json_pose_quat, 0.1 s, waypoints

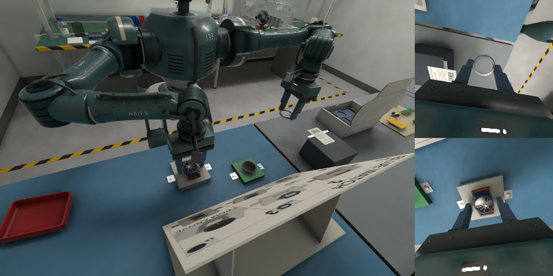R 444 -125 38, 1 1 -100, 0 -100 -1, 55. L 399 252 118, 0 0 -100, -100 3 0, 48. Base. Camera 753 -258 470, -63 36 -69, 42 90 9
{"right": {"position": [0.444, -0.125, 0.038], "rotation": [0.004, -1.000, 0.002, -0.003], "gripper": 0.055}, "left": {"position": [0.399, 0.252, 0.118], "rotation": [0.000, -0.696, 0.718, 0.003], "gripper": 0.048}, "base": [0.000, 0.000, 0.000]}

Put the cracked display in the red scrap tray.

{"right": {"rotation": [0.007, -1.000, 0.006, -0.004], "gripper": 0.041}, "left": {"rotation": [0.000, -0.695, 0.719, 0.003], "gripper": 0.030}, "base": [0.000, -0.001, 0.000]}
